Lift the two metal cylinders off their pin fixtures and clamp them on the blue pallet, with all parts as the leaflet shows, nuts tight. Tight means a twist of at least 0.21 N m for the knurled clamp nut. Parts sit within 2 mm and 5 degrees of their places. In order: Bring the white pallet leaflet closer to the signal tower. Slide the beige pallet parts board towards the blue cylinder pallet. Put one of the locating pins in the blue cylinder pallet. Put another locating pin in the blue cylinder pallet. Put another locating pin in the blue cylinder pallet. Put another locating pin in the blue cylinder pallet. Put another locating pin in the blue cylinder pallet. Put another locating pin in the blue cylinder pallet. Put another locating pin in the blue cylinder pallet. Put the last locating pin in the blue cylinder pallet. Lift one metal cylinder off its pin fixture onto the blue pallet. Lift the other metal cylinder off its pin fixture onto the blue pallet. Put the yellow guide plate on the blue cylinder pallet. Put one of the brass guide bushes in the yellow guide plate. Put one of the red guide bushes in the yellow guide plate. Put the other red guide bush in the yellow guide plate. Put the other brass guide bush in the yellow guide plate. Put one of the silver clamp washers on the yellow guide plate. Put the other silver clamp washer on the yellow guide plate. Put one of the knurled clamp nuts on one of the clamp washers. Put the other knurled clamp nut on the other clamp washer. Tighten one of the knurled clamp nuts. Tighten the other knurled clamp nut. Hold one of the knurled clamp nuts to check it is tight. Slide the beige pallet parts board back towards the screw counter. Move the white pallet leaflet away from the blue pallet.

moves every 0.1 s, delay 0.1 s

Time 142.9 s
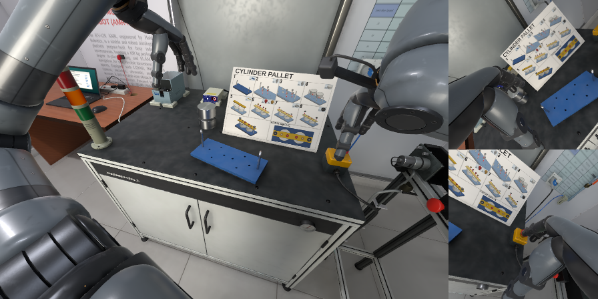C540 R568554324500600500555500583096t517487622i529606624m506607625r482607621e616529240 L473535363499600499445499416096t517513622i529394623m506393625r482393621e402546308 E533540

hold
R500498500 L500499500
R500495500e500496500 L500495500e500496500
R500491500e500491500 L500491500e500491500
R500487499e500486500 L500487499e500487500
R500483499e500482500 L500483499e500483500
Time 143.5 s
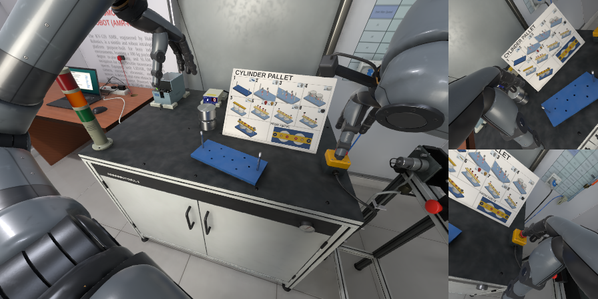C540 R568554324500600500555500583096t517487622i529606624m506607625r482607621e616530240 L473535363499600499445499416096t517513622i529394623m506393625r482393621e402547308 E533540

R500479500e500479500 L500479500e500479500
R500476500e499478500 L500475500e500476500
R500475500e499479501 L500475500e501476500
R500478500e500480500 L500478500e500479500
R500480500e500480500 L500480500e500480500
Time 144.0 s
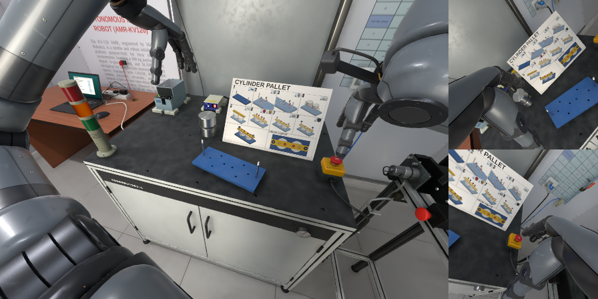C540 R568552324500600500555500583096t517487622i529606624m506607625r482607621e616530240 L473533363499600499446499416096t517513622i529394623m506393625r482393621e402546308 E533540

R500480499e500480500 L500480499e500480500
R500479499e500479500 L500479499e500479500
R500479500e500479500 L500478500e500479500
R500480500e500480500 L500480500e500480500
R500481500e500481500 L500481500e500481500
